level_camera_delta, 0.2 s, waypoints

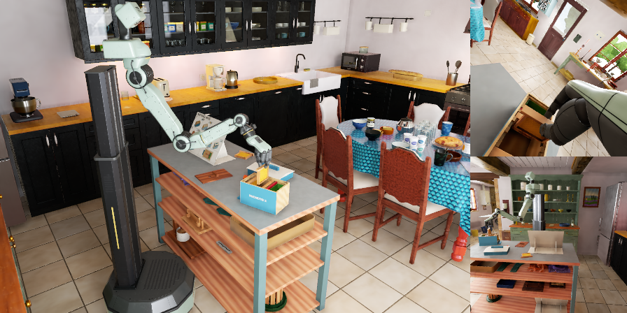R 143 776 1742, 3 100 -3, 78 -4 -62, 4, tips 20 40 148, 21 71 150, 8 54 76, -13 52 67. Base. Camera 1007, 0 39 92, 100 1 0

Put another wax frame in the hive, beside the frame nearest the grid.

R500521501498501497496t502512497i502488496m500499501r500500500 B500500500
